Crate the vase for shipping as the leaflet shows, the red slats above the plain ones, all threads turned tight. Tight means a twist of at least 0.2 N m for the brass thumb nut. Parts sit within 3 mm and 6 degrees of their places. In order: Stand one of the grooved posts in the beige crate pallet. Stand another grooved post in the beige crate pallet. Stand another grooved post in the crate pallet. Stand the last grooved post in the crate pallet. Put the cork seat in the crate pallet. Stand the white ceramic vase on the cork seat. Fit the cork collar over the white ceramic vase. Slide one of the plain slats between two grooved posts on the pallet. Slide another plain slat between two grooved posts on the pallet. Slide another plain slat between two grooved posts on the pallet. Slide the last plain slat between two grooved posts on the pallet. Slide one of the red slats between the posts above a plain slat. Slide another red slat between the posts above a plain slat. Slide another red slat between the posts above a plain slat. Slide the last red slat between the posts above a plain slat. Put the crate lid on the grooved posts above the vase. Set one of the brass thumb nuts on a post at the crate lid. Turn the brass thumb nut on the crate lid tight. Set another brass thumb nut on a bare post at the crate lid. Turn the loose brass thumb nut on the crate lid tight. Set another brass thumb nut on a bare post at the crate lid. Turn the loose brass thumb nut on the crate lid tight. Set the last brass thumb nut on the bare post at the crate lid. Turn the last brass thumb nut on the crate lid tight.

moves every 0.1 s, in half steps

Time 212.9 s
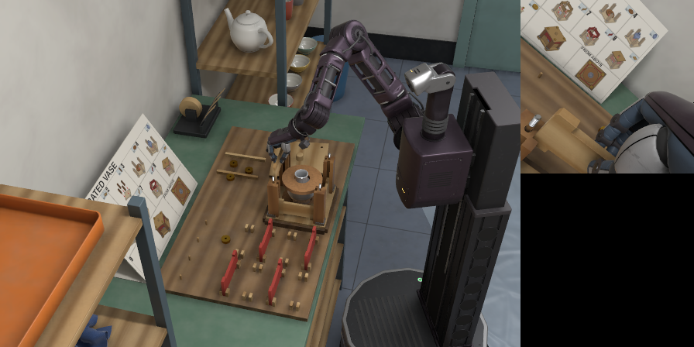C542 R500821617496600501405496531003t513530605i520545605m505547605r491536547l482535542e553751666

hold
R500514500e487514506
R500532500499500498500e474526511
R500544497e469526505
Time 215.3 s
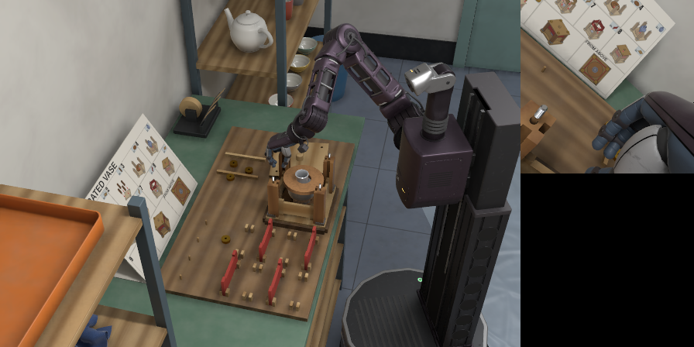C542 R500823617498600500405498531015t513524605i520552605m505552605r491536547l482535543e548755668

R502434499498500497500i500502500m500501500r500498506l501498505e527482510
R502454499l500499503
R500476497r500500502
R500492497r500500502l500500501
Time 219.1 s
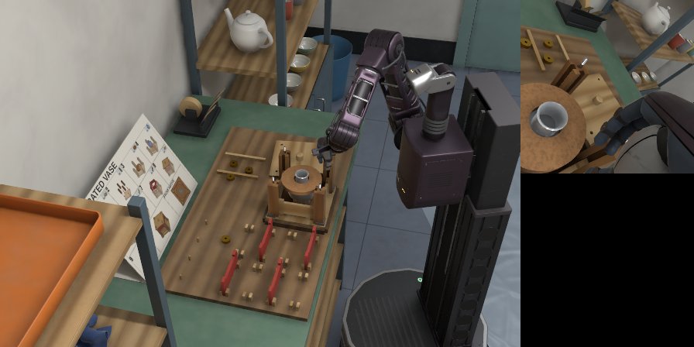C542 R532816608500600500472500596020t513523605i520556605m505556605r491534556l482533550e572740633

R475466506e533492484
R488482504e518496490
hold
hold
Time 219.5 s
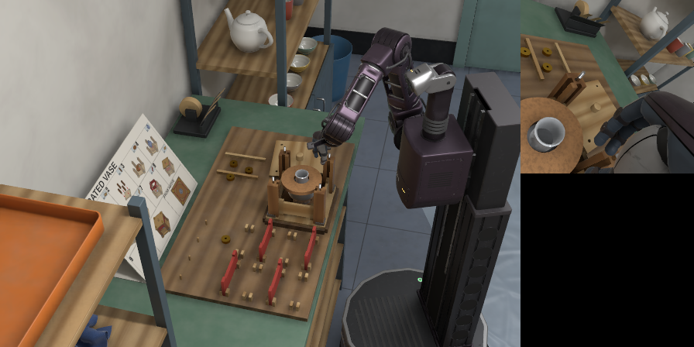C542 R530813609500600500472500596020t513523605i520556605m505556605r491534556l482533550e577738631

hold
R499500498
R498500497
R489506488500492500500e481506501
R477512477500482500500e462512502
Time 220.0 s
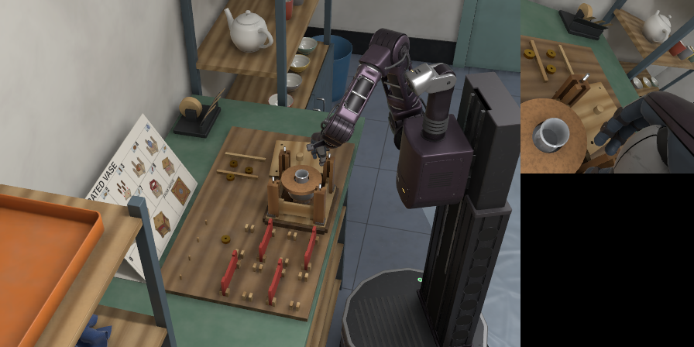C542 R529814607500600500468500595020t513523605i520556605m505556605r491534556l482533550e575739631

R459522463500470500500e442520501
R444528449500460500500e426530498
R431534436500450500500e410544500
R419538427500444500500e401558499
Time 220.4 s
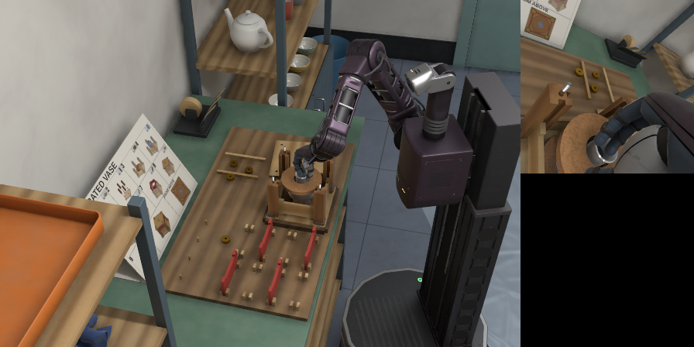C542 R516820596501600501441500581020t513523605i520556605m505556605r491534556l482533550e560745631

R414544423498440501500e401570499
R413546422498438501500e406578498
R417548424498440501500e414584497
R423550429498444501500e424588497
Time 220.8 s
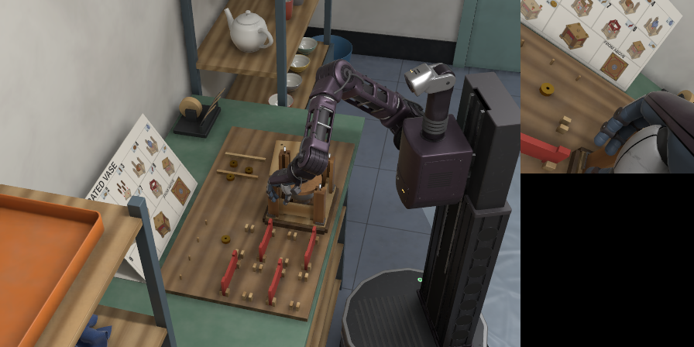C542 R498830581501600501413500549020t513523605i520556605m505556605r491534556l482533550e541761630

R436550440497452502500e436586499
R451550454498462504500e448576500
R470550472500476503500e466558500
R487552485498488501500e474548498
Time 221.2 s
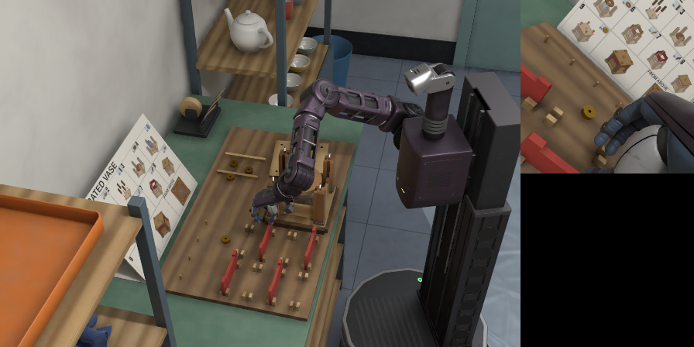C542 R489840573500600501404500528020t513523605i520556605m505556605r491534556l482533550e530776629

R498548494
R502538499
R503522500
hold
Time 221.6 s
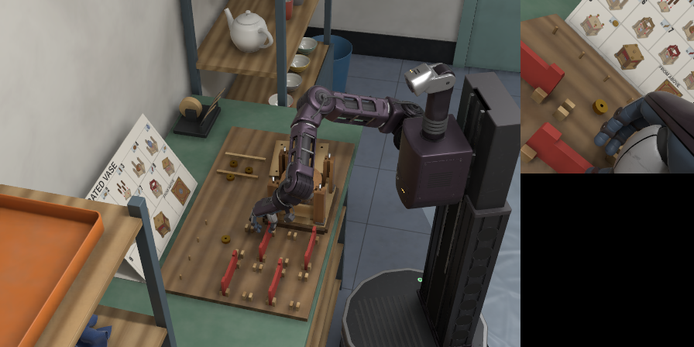C542 R489847573500600500404500527020t513523605i520556605m505556605r491534556l482533550e528782629

R502500499
hold
hold
R503516498e493516500
R503532498e488528501
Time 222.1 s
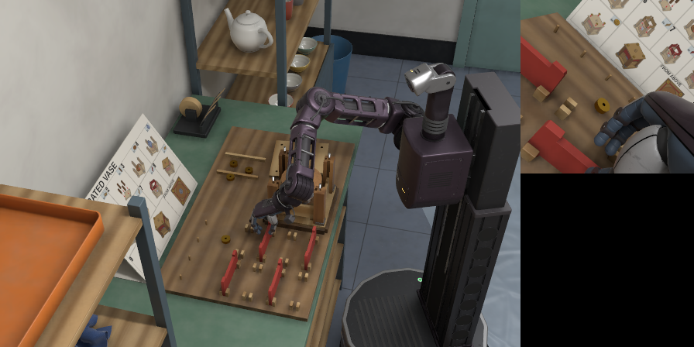C542 R489849572500600500404500527020t513523605i520556605m505556605r491534556l482533550e527783629

R504538499e487534502
R503532500
R503518500
R502506499
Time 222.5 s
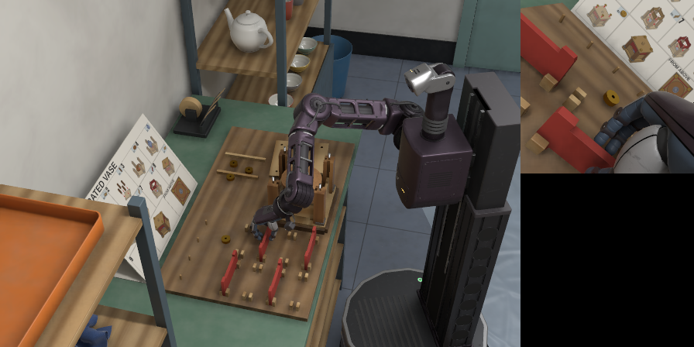C542 R489855573500600500404500527020t513523605i520556605m505556605r491534556l482533550e525788629

hold
Rt500506500i500494500m500495500
hold
Rt500506500i500494500m500495500
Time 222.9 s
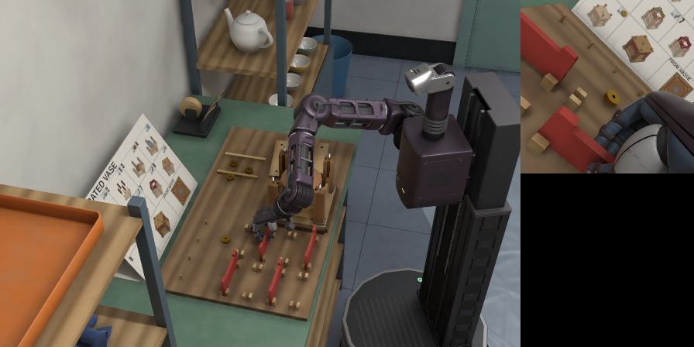C542 R489855572500600500404500527011t513528605i520551606m505551605r491534556l482533550e525788629

Rt500505500i500494500m500495500
Rt500505500i500494500m500495500
Rt500502500i500496500m500495500
Rt500504499i499497499m500499500
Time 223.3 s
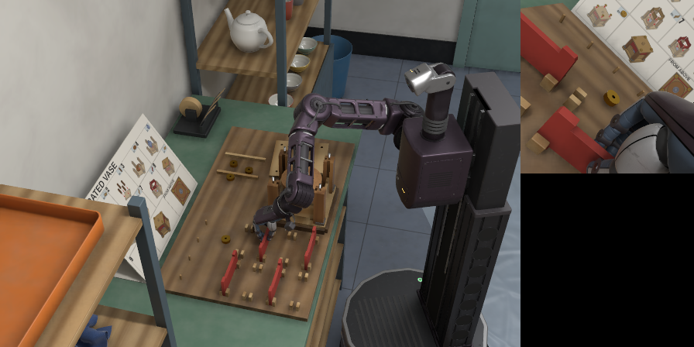C542 R489855572500600500404500527005t513529606i521547606m505547606r491534556l482533550e525788629

Rt500509497i499496498m500498498r500500499l500500499
Rt501514495i498494497m500497497r500500497l500500498
Rt501515495i498493497m500495497
Rt501513495i498492497l501500498
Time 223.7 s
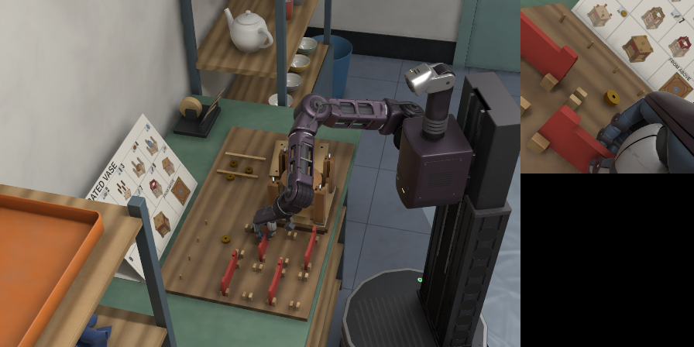C542 R489855572500600500404500527003t513531605i520547606m505548605r491534553l482533548e525788629

Rr500500498l501500498
Rr500500498
hold
Rr500500498l500500498
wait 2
Rr500501498l500501498
hold
R501500502
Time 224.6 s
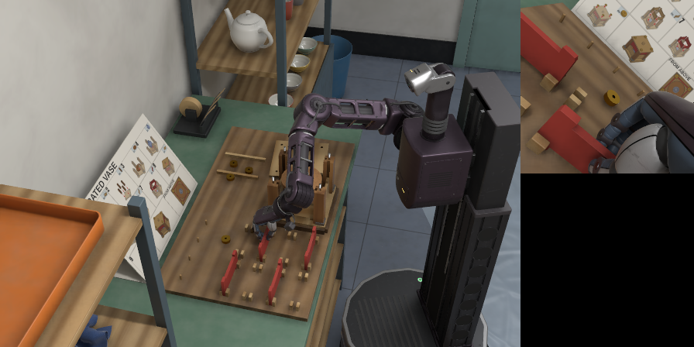C542 R489855572500600500404500527003t513531604i520547606m505548605r492534548l482534543e525788629

hold
Rr500501499l500501499
hold
hold
R502480499e507482500
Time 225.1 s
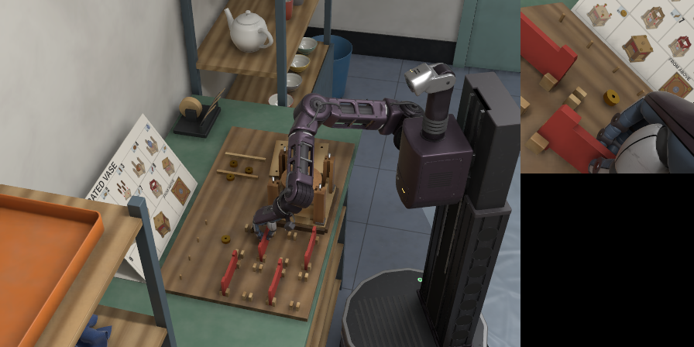C542 R489855573500600500404500527003t513531604i520547606m505548605r492535547l482535542e525788629

R502460499e513466501
R504434499e518452502
R504416499e524442503
R502398499e531436503
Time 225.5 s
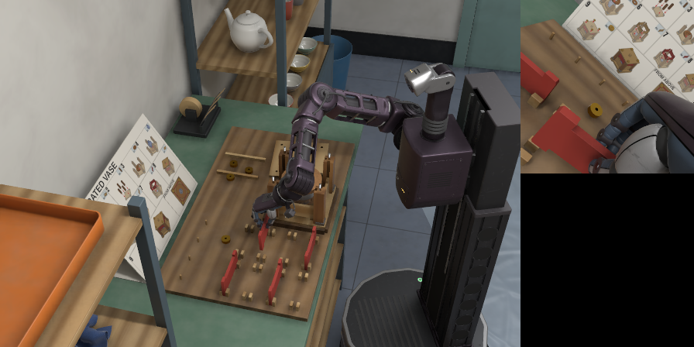C542 R489840573500600500404500527003t513531604i520547606m505548605r492535547l482535542e529779630

R502388499e534436503
R503388498e534444503
R503394498e535450497
R502422499e531462495
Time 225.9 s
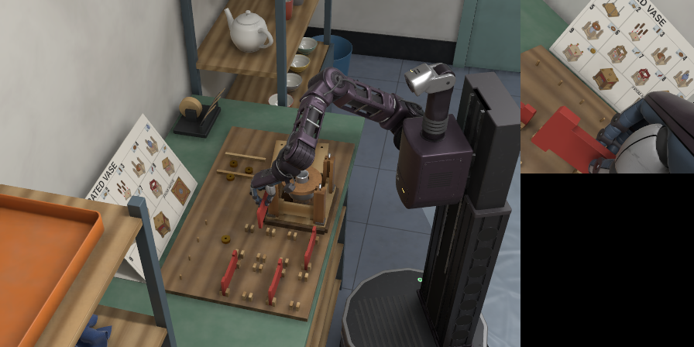C542 R489818573500600500404500527003t513531604i520547606m505548605r492535547l482535542e536767630

R502448499e523472494
R502474499
R502490499
hold
hold
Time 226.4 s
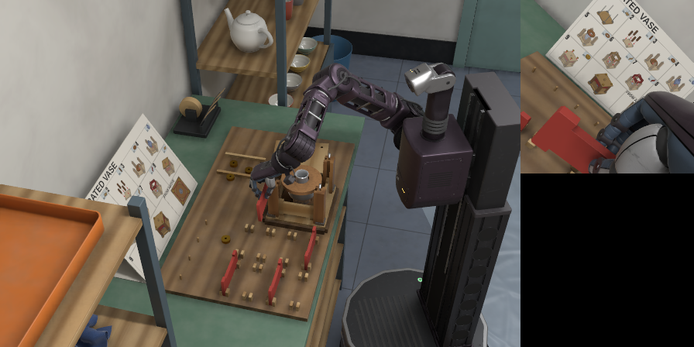C542 R489813572500600500404500527003t513531604i520547606m505548605r492535547l482535542e539764629

R505480507500500503500
R510460518502500506500e525470514
R521456547503500515500e549440532
R530466574505502521500e562430554
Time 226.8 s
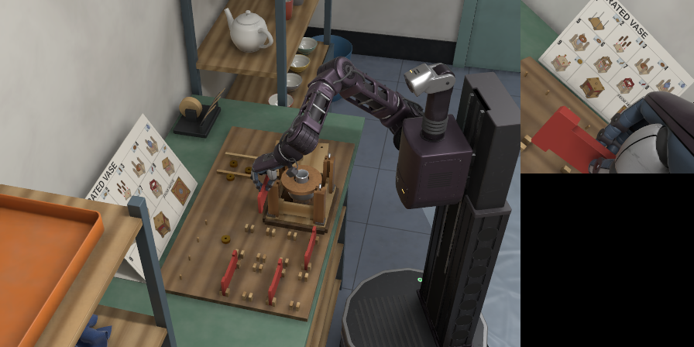C542 R491808577495600501404495527003t513531604i520547606m505548605r492535547l482535542e544757632

R535480588506502523500t503513496m499494498r500501499e557440567
R533492582505502521500e544458562
R524500562504502517500e532472549
R518504546504502512500
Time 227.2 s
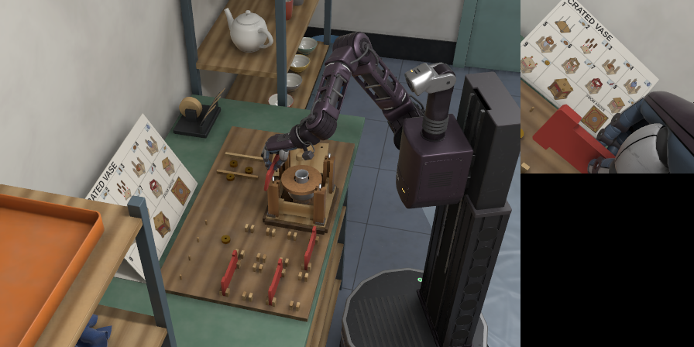C542 R496805593480598504406480528003t513531605i520547606m504547605r492536547l482535542e553747645

R519506548505500514500
R525508563505500518500
R532512577506502523500
R533518582506502523500e535486546
